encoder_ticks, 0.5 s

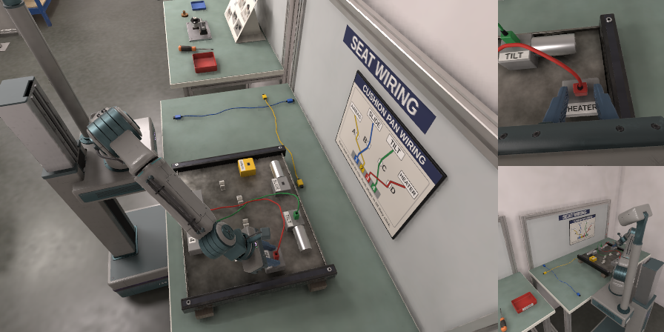R joints 75 50 19 77 35 39 -87, 481 -564 105, 66 -4 -75, -6 -100 0, 36. Torso joints 522. Base. Camera 324 -874 918, 17 62 -77, 96 -27 0
2902,2619,2265,2919,2448,2491,1063,36,522,0,0,2048

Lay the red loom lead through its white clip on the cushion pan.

2933,2580,2272,2956,2454,2507,1057,36,522,0,0,2048
